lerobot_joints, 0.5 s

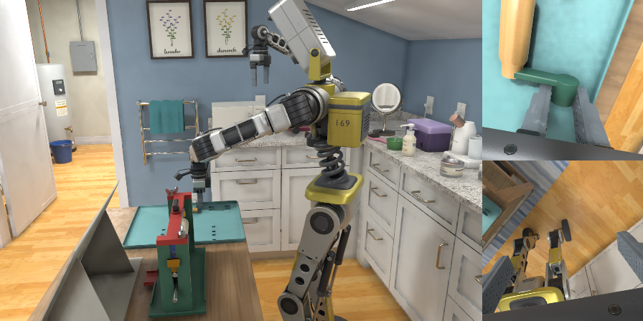R joints 125 50 -87 98 -62 115 -125, 380 -238 482, 0 0 -100, 0 -100 0, 110. L joints 66 24 -94 73 -108 71 -94, 484 123 18, 0 0 -100, 55 -84 0, 23. Torso joints 468. Base. Camera -360 1332 635, 46 -84 -28, -88 -47 -2
{"right_j1.pos": 124.6, "right_j2.pos": 50.3, "right_j3.pos": -86.8, "right_j4.pos": 98.2, "right_j5.pos": -61.8, "right_j6.pos": 115.2, "right_j7.pos": -125.0, "right_grip.pos": 100, "left_j1.pos": 66.0, "left_j2.pos": 24.0, "left_j3.pos": -93.9, "left_j4.pos": 72.7, "left_j5.pos": -107.6, "left_j6.pos": 71.1, "left_j7.pos": -94.3, "left_grip.pos": 21, "t1.pos": 468.3, "forward.pos": 0.0, "left.pos": 0.0, "turn_left.pos": 0.0}

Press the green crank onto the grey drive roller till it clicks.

{"right_j1.pos": 124.6, "right_j2.pos": 50.3, "right_j3.pos": -86.8, "right_j4.pos": 98.2, "right_j5.pos": -61.8, "right_j6.pos": 115.2, "right_j7.pos": -125.0, "right_grip.pos": 100, "left_j1.pos": 69.5, "left_j2.pos": 26.2, "left_j3.pos": -92.7, "left_j4.pos": 77.9, "left_j5.pos": -105.9, "left_j6.pos": 75.2, "left_j7.pos": -92.3, "left_grip.pos": 0, "t1.pos": 468.3, "forward.pos": 0.0, "left.pos": 0.0, "turn_left.pos": 0.0}
